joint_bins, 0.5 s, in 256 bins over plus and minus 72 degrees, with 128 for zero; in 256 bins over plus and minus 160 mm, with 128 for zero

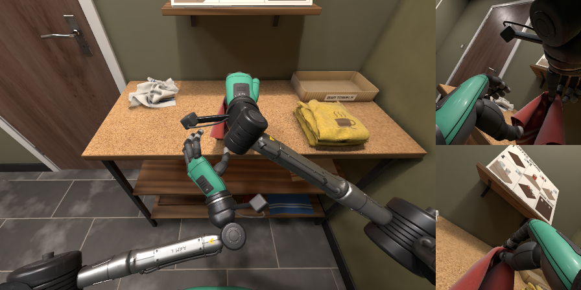R joints 51 26 -55 117 -22 -78 63, 592 -42 981, 70 -4 -71, 71 -3 70, 0, tips 17 38 125, 22 53 126, 7 53 127, -12 47 122, -28 49 110. L joints 34 19 -77 106 -77 -98 145, 480 13 913, 98 -18 -8, -19 -82 -54, 70, tips 15 -4 125, 21 -89 126, 4 -90 126, -12 -90 122, -28 -92 108. Torso joints 210. Base. Head 0 38. Camera 158 0 1257, 68 0 -74, 0 -100 0

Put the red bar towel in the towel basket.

128 128 128 128 128 128 128 0 128 128 128 128 128 128 128 128 128 128 128 128 128 128 128 131 124 132 120 132 133 131 186 128 128 128 128 128 128 128 128 128 128 128 128 128 128 128 128 128 128 128 128 128
